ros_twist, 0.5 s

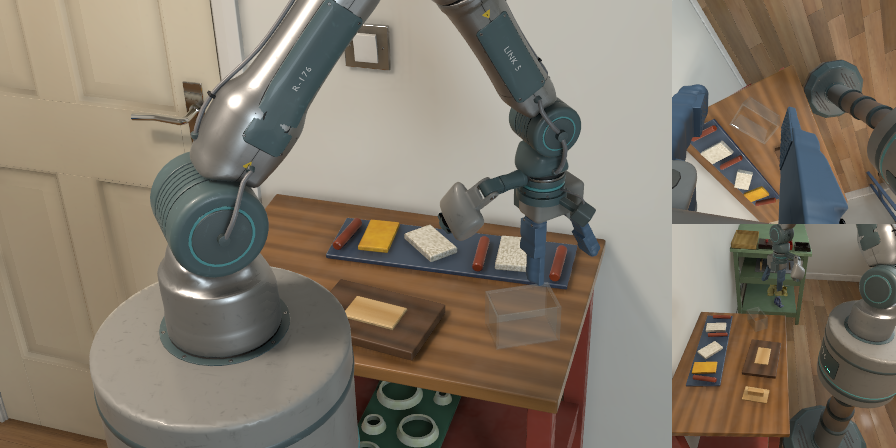R 255 -419 197, 0 0 -100, -57 82 1, 83. Camera -1108 -351 1165, 83 14 -54, 12 -99 -7

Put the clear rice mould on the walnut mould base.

twist: {linear: {x: 0.087, y: 0.009, z: -0.092}, angular: {x: 0.00, y: 0.01, z: 1.56}}
gripper: {position: 0.083}
